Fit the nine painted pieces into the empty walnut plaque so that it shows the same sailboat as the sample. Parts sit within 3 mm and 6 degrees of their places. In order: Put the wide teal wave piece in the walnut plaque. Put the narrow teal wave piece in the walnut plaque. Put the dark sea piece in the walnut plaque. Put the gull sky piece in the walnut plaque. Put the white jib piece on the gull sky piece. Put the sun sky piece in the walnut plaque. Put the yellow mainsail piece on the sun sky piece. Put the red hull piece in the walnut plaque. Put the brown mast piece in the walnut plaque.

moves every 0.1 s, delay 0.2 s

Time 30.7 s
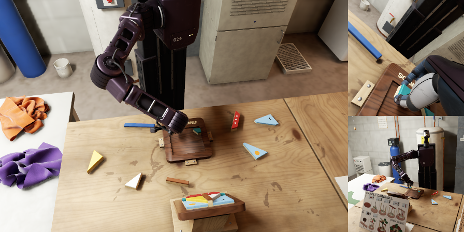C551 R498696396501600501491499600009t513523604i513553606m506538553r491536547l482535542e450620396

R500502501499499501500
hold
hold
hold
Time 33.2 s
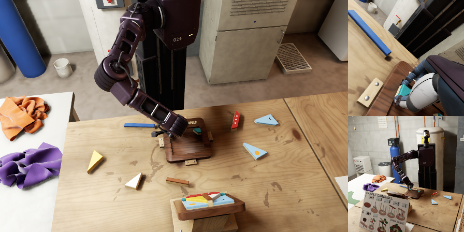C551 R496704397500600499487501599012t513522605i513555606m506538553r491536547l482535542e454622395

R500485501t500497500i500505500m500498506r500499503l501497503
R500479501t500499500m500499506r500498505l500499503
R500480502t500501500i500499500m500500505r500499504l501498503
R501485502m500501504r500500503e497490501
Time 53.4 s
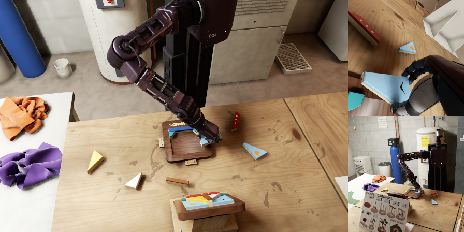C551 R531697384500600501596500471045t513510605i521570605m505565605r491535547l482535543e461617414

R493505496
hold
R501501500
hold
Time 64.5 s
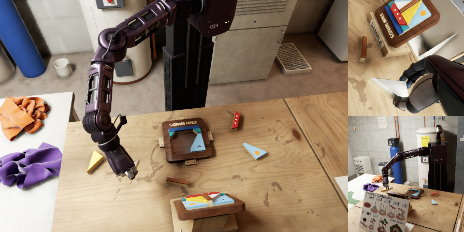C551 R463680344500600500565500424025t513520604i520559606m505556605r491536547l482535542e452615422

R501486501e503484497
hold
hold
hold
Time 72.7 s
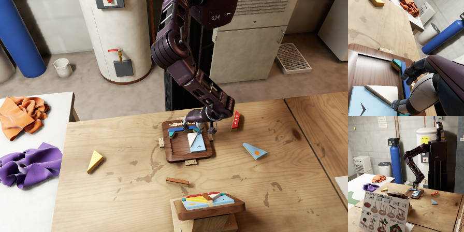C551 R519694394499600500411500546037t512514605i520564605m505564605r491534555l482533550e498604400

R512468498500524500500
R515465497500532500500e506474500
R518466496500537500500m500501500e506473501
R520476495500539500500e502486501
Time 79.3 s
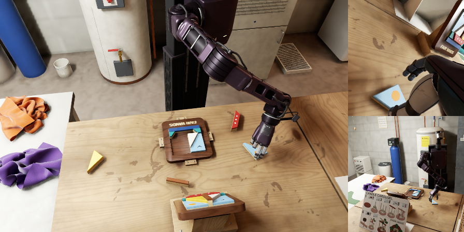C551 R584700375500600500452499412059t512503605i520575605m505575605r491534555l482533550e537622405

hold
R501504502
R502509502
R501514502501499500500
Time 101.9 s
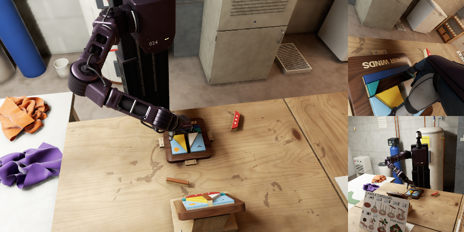C551 R506694392500600499575501566059t513490604i513587605m505537565r492534555l482533550e433622391

R503500502500502500500t500512501i500488501
R508500504500504500500i500488500
R519499509500509500500t500515501i500489500
R534499514500516500500t500512500i500490499
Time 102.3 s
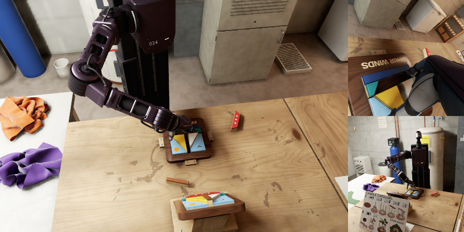C551 R507694392500600499576500565051t513495604i513580606m505537562r492534555l482533550e433622391

R547500519500523500500t500513500i500489500e539480499
R556500523500527500500t500503500i500496500e555469503
R552499521500526500500t500502500i500497500e557468508
R536498516500518500500t500502500i500497500e547472511
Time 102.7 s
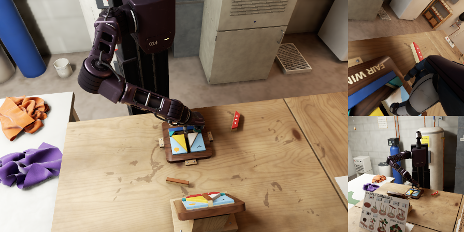C551 R522695397499600500590501544028t513511605i513566605m505537562r492534555l482533550e443619390

R521499510500511499500
R516499507500509499500t500504500
R516499507500508500500t500504500i500496500
R517499506499508500500t500510498i501490498m500500498r500500499l500500498
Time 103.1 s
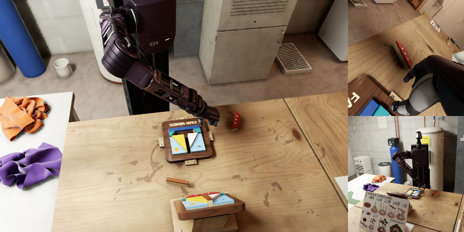C551 R536694403499600501598501521025t513513605i513564605m505537562r492534555l482533550e462607394

R517501509500507501500t500503500i500498500m501500500r500499500l501500500e528489514
R515502515502505502500t499499500i499503500m500500501e499519494
R524500513500511500500i499506501r500500501l500500501e482550481
R542498510498523498500t500497500e497558489
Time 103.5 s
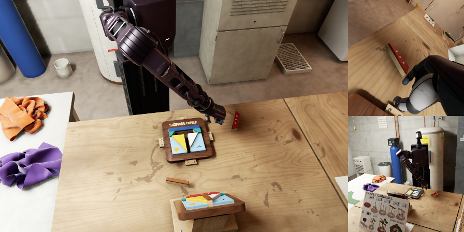C551 R542695406498600501599502511016t513519604i513558605m505537561r492534555l482533549e475601400

R553498512497529498500e525545506
R552500518499526499500e540528517
R540503517499519499500
R522507511499511499500
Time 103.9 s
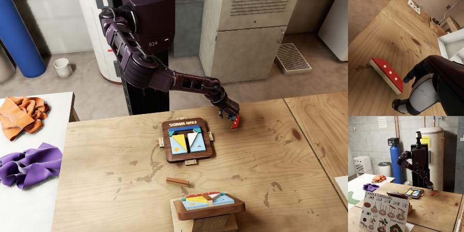C551 R559695411499600501598501482022t513515604i513563605m505537563r492534555l482533550e476620397

R509508505499505499500
R502505502500502500500
hold
hold
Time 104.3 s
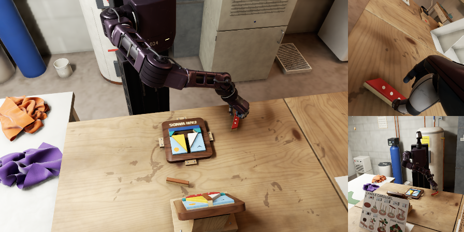C551 R567697415500600501594500467022t513515604i513563605m505537563r492534555l482533550e486626403

hold
R500504501499499499500
R501508500
R500513500
R500516501
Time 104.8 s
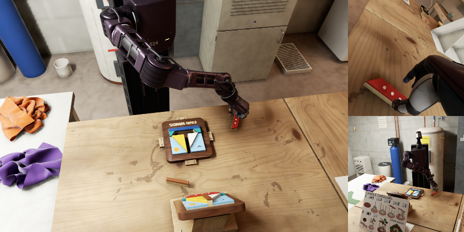C551 R567698415500600500595500468022t513515604i513563605m505537563r492534555l482533550e486627403

R500515502
R500511501
R500505501
hold
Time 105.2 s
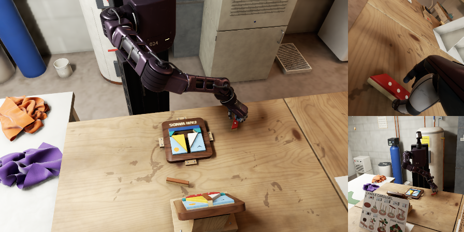C551 R568704415500600500595500468022t513515604i513563605m505537563r492534555l482533550e487632403

hold
Rt500505500i500495500
hold
Ri500495500
Rt500504500i500495500
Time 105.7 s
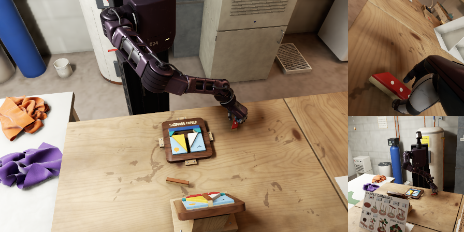C551 R567705415500600500595500468019t513517604i513561605m505537563r492534555l482533550e487632404

Rt500503500i500495500
Rt500503500i500495500
R500500501t500504500i500495500
Rt500502499i500497499
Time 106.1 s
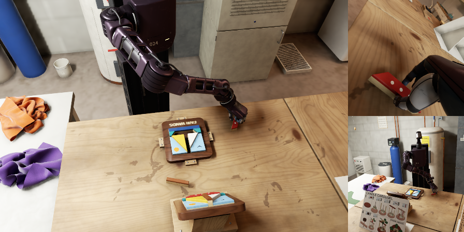C551 R567705415500600500595500468012t513522604i513556605m505537563r492534555l482533550e487632404

Rt500508498i501491497m500500498r500500499l501500499
Rt501514496i502486495m500500497r500500497l501500498
R500499501t501516495i502485494
R500494501t501517495m500500497l501500498
R499488501i502485495m500500497r500500498l501500498
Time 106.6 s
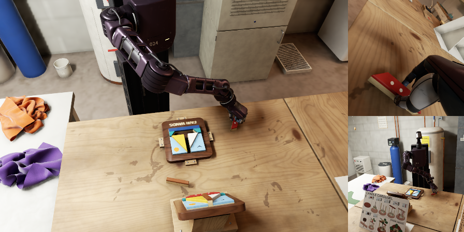C551 R567705415500600500595500468010t513523604i513553605m505537561r492534554l482533549e487632404

R498479500500498500500r500500498e496481496
R496473500500495500500m500500497r500500498l500500498
R489475498500488500500
R480483495500480500500m500500498r500500498l500500498
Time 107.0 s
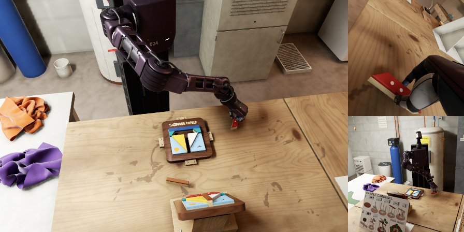C551 R567699415500600500595500470009t513523604i513553605m505537558r492534551l483533547e486626402

R473492493500473500500m500500498r500500498
R469497492500468501500
R469499491500467501500e467507486
R471499491500468500500m500501498r500501499l500501499e461529485
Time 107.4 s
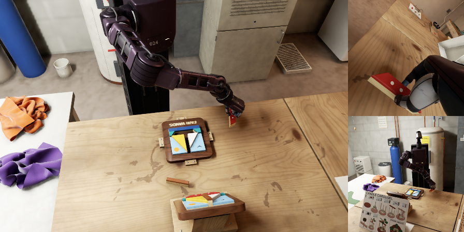C551 R560693413500600500600500494009t512523604i513553605m505537555r492534550l482533545e479620398

R469501492501467500500
R466500491500464500500
R464499491501461500500
R463500491501460500500r499501499l500501499
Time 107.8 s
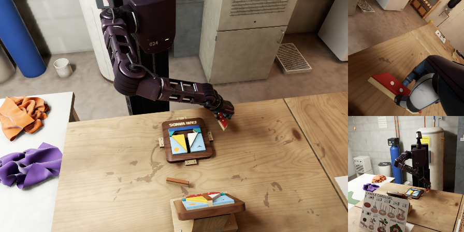C551 R548693409500600499592500539009t512523604i513553605m505538553r492534548l482534544e465627393

R463501491501460500500e491511500
R463501491500460501500e497501500
R464500491500460501500e501494500
R464500491500461501500e504487499
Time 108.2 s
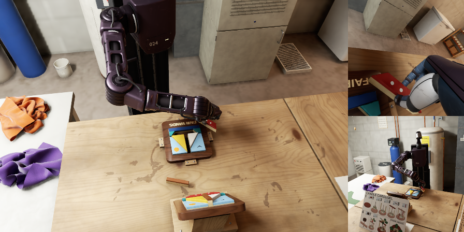C551 R532693405501600500558499581009t512523604i513553605m505538553r491535548l482535543e457635392

R467499491500464501500e507481499
R472500493499470501500e509479499
R479501495499478502500e509482500
R488503498499487502500e506489501
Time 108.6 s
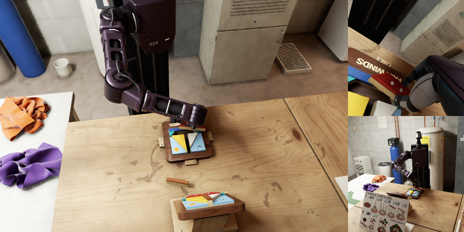C551 R518693401502600501508499600009t512523604i513553605m505538553r491535547l482535543e458630392

R495504499500494501500e504497501
Re502498501
hold
hold
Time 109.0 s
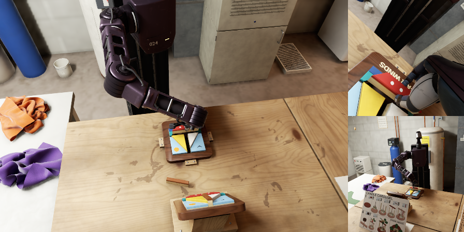C551 R512694399501600501486500599009t512523604i513553605m505538553r491535547l482535543e460625392

hold
R500500502
R500501503499501501500
R500503503499501502500
R501503502e505496501
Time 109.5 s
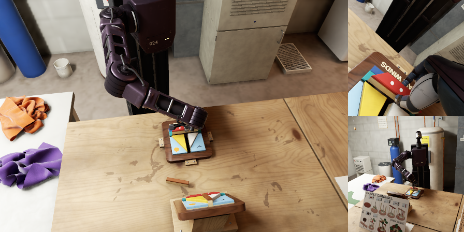C551 R512695399500600501486499599009t512523604i513553605m505538553r491535547l482535543e460625392

R501503502e506495501
R501502501
R500503501t503516496r500501499
R500505501
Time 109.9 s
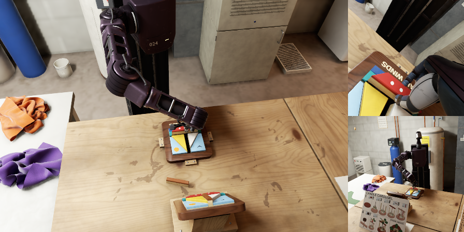C551 R512696399499600500487500599009t512523604i513553605m505538553r491535547l482535543e462624392

R500505501
R501506501
R500506501
R500506502
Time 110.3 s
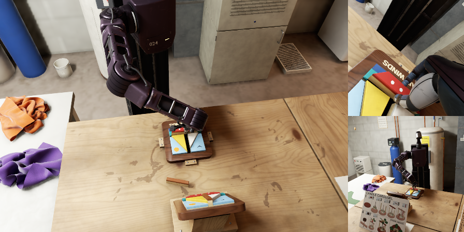C551 R512698399499600500487500599009t513524604i513553605m505538553r491536547l482535543e462625392

R499506502
R499506501
R500504501
hold
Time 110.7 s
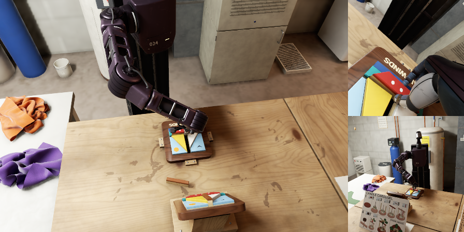C551 R512701399499600500487500599009t513523605i513553605m505538553r491536547l482535543e463627393

hold
Rt501511497i502489497
R501499501t500503499i500497499
Rt500499500i500501500
R501497501t500497500i500503500
R500492502t500497500i500503500
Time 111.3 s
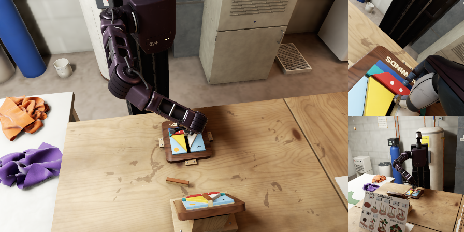C551 R512702399499600500487500599011t513522605i513554605m505538553r491536547l482535543e463628393

R500486502
R500483501i500502500m500499503r500500501l500499502e498487499
R501483502i500502500m500500505r500498505l500498504
R501489502m500500505r500499504l500499503
